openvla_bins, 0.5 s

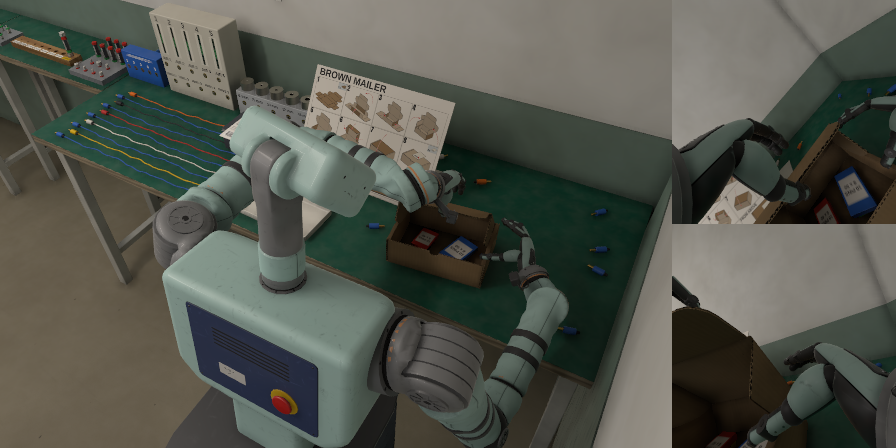R 360 34 1263, -66 -27 70, 57 -79 23, 81, tips 13 -11 103, 17 88 104, 3 89 105. L 247 -49 1197, 23 50 83, -55 77 -31, 52, tips 13 -7 105, 18 -71 105, 3 -71 105. Base. Camera 1037, -5 -72 -70

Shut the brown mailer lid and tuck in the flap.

119 108 133 128 128 128 255 128 128 128 128 128 128 128 128 128 125 122 117 128 128 128 165 128 128 128 128 128 128 128 128 128 128 128 128
